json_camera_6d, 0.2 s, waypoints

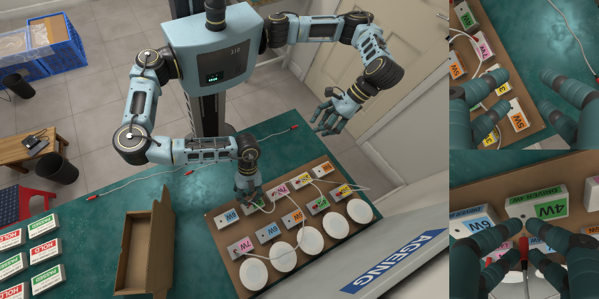R 83 168 734, 9 78 62, 98 -17 8, 2, tips 19 -9 131, 19 9 131, -19 11 132, -19 -11 132. L 319 -78 710, -45 56 69, 5 -76 65, 28, tips 19 22 131, 19 -22 131, -19 -22 131, -19 22 131. Base. Camera 816, 2 -47 -88
{"right": {"position": [0.083, 0.168, 0.734], "rotation": [-0.171, -0.597, 0.784, 0.982, -0.172, 0.083], "gripper": 0.002, "thumb": [0.019, -0.009, 0.131], "index": [0.019, 0.009, 0.131], "middle": [-0.019, 0.011, 0.132], "ring": [-0.019, -0.011, 0.132]}, "left": {"position": [0.319, -0.078, 0.710], "rotation": [-0.893, -0.325, -0.313, 0.050, -0.760, 0.648], "gripper": 0.028, "thumb": [0.019, 0.022, 0.131], "index": [0.019, -0.022, 0.131], "middle": [-0.019, -0.022, 0.131], "ring": [-0.019, 0.022, 0.131]}, "base": [0.000, 0.000, 0.000]}

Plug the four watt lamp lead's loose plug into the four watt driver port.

{"right": {"position": [0.082, 0.179, 0.756], "rotation": [-0.170, -0.587, 0.792, 0.981, -0.174, 0.082], "gripper": 0.002, "thumb": [0.019, -0.009, 0.131], "index": [0.019, 0.009, 0.131], "middle": [-0.019, -0.010, 0.121], "ring": [-0.019, 0.011, 0.121]}, "left": {"position": [0.319, -0.077, 0.710], "rotation": [-0.892, -0.326, -0.313, 0.050, -0.760, 0.648], "gripper": 0.028, "thumb": [0.019, 0.022, 0.131], "index": [0.019, -0.022, 0.131], "middle": [-0.019, -0.022, 0.131], "ring": [-0.019, 0.022, 0.131]}, "base": [0.000, 0.000, 0.000]}
